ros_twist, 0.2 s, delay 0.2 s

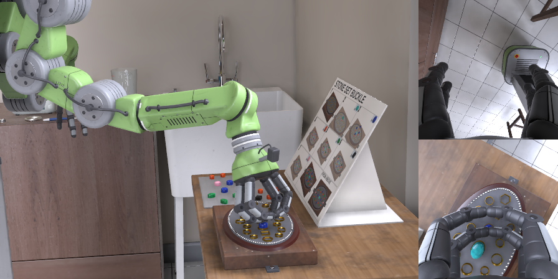R 355 -591 60, 3 -43 -90, -100 -8 0, 0, tips 18 -8 130, 18 5 130, -18 7 130, -18 -5 130. L 277 427 87, 0 0 -100, 0 -100 0, 126, tips 18 74 147, 18 -74 147, -18 -74 147, -18 74 147. Base. Camera -367 -1688 541, 46 86 -23, 87 -48 -4

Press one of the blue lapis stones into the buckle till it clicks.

right_twist: {linear: {x: 0.002, y: -0.002, z: -0.015}, angular: {x: 0.01, y: -0.02, z: 0.00}}
right_gripper: {position: 0.000}
right_thumb: {thumb_x: 0.000, thumb_y: -0.007, thumb_z: 0.001}
right_index: {index_x: 0.000, index_y: 0.000, index_z: 0.000}
right_middle: {middle_x: 0.000, middle_y: 0.000, middle_z: 0.000}
right_ring: {ring_x: 0.000, ring_y: 0.000, ring_z: 0.000}
left_twist: {linear: {x: -0.001, y: 0.003, z: -0.001}, angular: {x: 0.00, y: 0.00, z: 0.00}}
left_gripper: {position: 0.126}
left_thumb: {thumb_x: 0.000, thumb_y: 0.000, thumb_z: 0.000}
left_index: {index_x: 0.000, index_y: 0.000, index_z: 0.000}
left_middle: {middle_x: 0.000, middle_y: 0.000, middle_z: 0.000}
left_ring: {ring_x: 0.000, ring_y: 0.000, ring_z: 0.000}
cmd_vel: {linear: {x: 0.000, y: 0.000}, angular: {z: 0.00}}
